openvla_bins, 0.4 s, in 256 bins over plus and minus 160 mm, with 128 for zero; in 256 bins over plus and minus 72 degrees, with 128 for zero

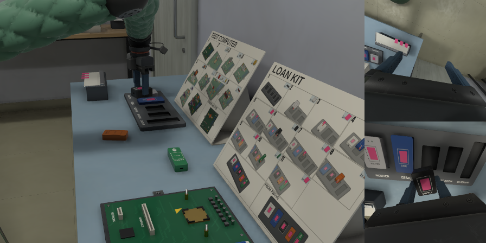R -143 -113 1342, 0 93 36, 56 30 -77, 47. L -530 -511 1608, 0 93 36, -41 -33 85, 110. Camera 466, 0 -93 -36

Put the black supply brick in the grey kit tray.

148 139 132 128 153 138 87 128 128 128 128 128 128 255
